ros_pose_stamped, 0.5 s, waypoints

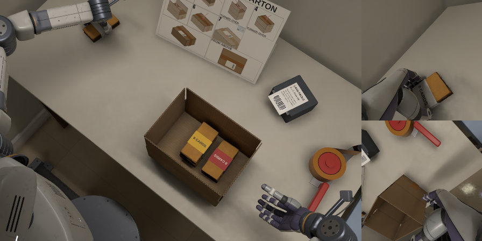R 555 -327 247, -21 96 -21, 5 -20 -98, 96, tips 15 -12 123, 21 105 125, 4 106 126, -13 107 122, -28 104 102. L 585 528 20, 0 -11 -99, -2 -99 11, 61, tips 16 -8 125, 21 -84 126, 4 -84 125, -12 -83 121, -27 -83 109. Base. Camera 273 -303 1317, 22 25 -94, 76 -65 0
right_pose: {position: {x: 0.5547, y: -0.3267, z: 0.2469}, orientation: {x: -0.772, y: -0.083, z: 0.065, w: 0.627}}
right_gripper: {position: 0.0960}
right_thumb: {thumb_x: 0.0148, thumb_y: -0.0123, thumb_z: 0.1227}
right_index: {index_x: 0.0213, index_y: 0.1045, index_z: 0.1246}
right_middle: {middle_x: 0.0040, middle_y: 0.1059, middle_z: 0.1255}
right_ring: {ring_x: -0.0126, ring_y: 0.1068, ring_z: 0.1217}
right_little: {little_x: -0.0277, little_y: 0.1041, little_z: 0.1024}
left_pose: {position: {x: 0.5852, y: 0.5276, z: 0.0198}, orientation: {x: 0.999, y: -0.008, z: 0.001, w: 0.053}}
left_gripper: {position: 0.0608}
left_thumb: {thumb_x: 0.0155, thumb_y: -0.0084, thumb_z: 0.1249}
left_index: {index_x: 0.0212, index_y: -0.0843, index_z: 0.1257}
left_middle: {middle_x: 0.0043, middle_y: -0.0842, middle_z: 0.1254}
left_ring: {ring_x: -0.0124, ring_y: -0.0828, ring_z: 0.1215}
left_little: {little_x: -0.0271, little_y: -0.0830, little_z: 0.1093}
base: {forward: 0.0000, left: 0.0000, turn_left: 0.000}

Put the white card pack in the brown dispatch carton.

right_pose: {position: {x: 0.5546, y: -0.3266, z: 0.2471}, orientation: {x: -0.772, y: -0.083, z: 0.065, w: 0.627}}
right_thumb: {thumb_x: 0.0152, thumb_y: -0.0124, thumb_z: 0.1230}
right_index: {index_x: 0.0213, index_y: 0.1058, index_z: 0.1245}
right_middle: {middle_x: 0.0041, middle_y: 0.1062, middle_z: 0.1255}
right_ring: {ring_x: -0.0125, ring_y: 0.1070, ring_z: 0.1216}
right_little: {little_x: -0.0277, little_y: 0.1038, little_z: 0.1026}
left_pose: {position: {x: 0.5844, y: 0.4602, z: 0.0914}, orientation: {x: 0.987, y: -0.149, z: -0.006, w: 0.053}}
left_gripper: {position: 0.0443}
left_thumb: {thumb_x: 0.0156, thumb_y: -0.0228, thumb_z: 0.1238}
left_index: {index_x: 0.0212, index_y: -0.0756, index_z: 0.1249}
left_middle: {middle_x: 0.0043, middle_y: -0.0776, middle_z: 0.1247}
left_ring: {ring_x: -0.0124, ring_y: -0.0799, ring_z: 0.1215}
left_little: {little_x: -0.0270, little_y: -0.0800, little_z: 0.1093}
base: {forward: 0.0000, left: -0.0001, turn_left: 0.000}
